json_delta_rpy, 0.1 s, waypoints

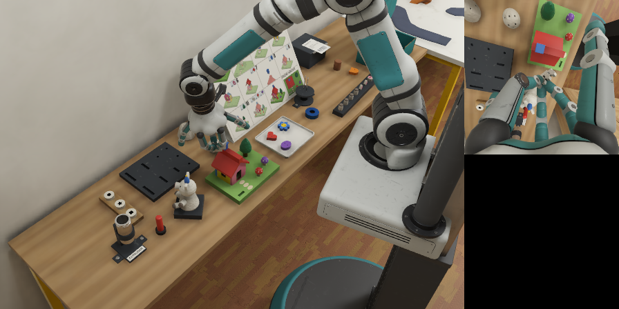R 502 96 188, -7 -20 -98, -60 79 -12, 4, tips 0 -9 146, 97 -32 142, 6 8 147, -6 9 147, -91 -29 144. Base. Camera 21 930 1083, 33 -64 -70, -89 -46 0

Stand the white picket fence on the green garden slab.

{"arm": {"position": {"x": -48.5, "y": -5.7, "z": -1.3}, "rotation": {"roll": -1.5, "pitch": 0.4, "yaw": 15.5}, "grip": 0.00, "thumb": {"thumb_x": 0.0, "thumb_y": 10.0, "thumb_z": -5.8}, "index": {"index_x": 0.0, "index_y": 0.1, "index_z": 0.0}, "middle": {"middle_x": -6.3, "middle_y": -7.8, "middle_z": -6.3}, "ring": {"ring_x": 6.7, "ring_y": -8.2, "ring_z": -6.0}, "little": {"little_x": -0.1, "little_y": -0.1, "little_z": 0.1}}, "base": {"forward": -0.4, "left": 0.0, "turn_left": 0.0}}
